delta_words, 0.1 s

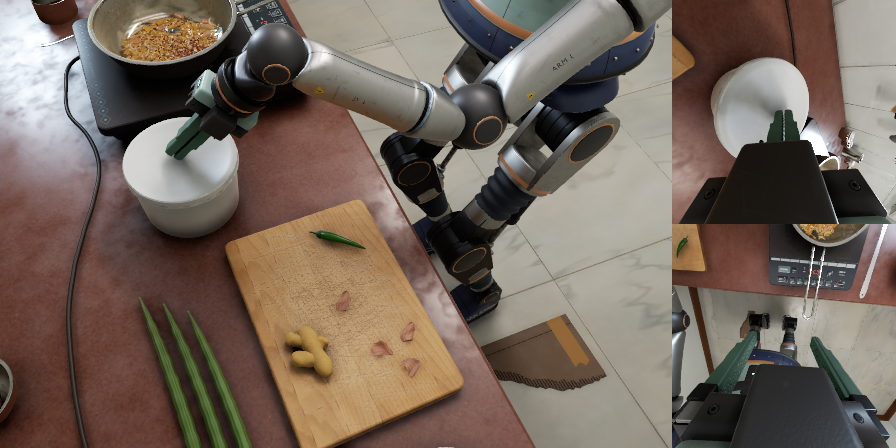R 35 394 861, 0 100 0, -36 0 93, 80. L -204 619 551, -64 76 5, -76 -65 6, 2. Camera 740, 2 82 57, 100 -2 0

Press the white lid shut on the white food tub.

R right 1 up 1 tipaway 0 L right 9 up 32 near 1 tipaway 0 open 14
